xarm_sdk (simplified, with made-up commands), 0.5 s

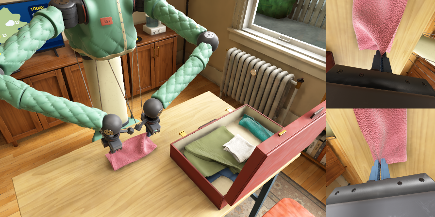R 666 -339 73, -23 1 -97, 97 -5 -23, 5. L 675 -139 71, -24 1 -97, -97 6 24, 3. Base. Camera 1410 -603 939, -62 47 -63, 60 80 1
right.set_servo_cartesian([666.1, -338.5, 72.8, -166.6, -0.1, 87.0])
right.set_gripper_position(38)
left.set_servo_cartesian([675.2, -139.0, 70.7, 166.3, -0.1, -93.3])
left.set_gripper_position(25)
base.move(0.0, 0.0, 0.0)

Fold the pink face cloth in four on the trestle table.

right.set_servo_cartesian([646.1, -337.8, 40.1, -160.1, -0.1, 86.9])
right.set_gripper_position(50)
left.set_servo_cartesian([656.1, -137.6, 38.4, 160.1, -0.1, -93.3])
left.set_gripper_position(43)
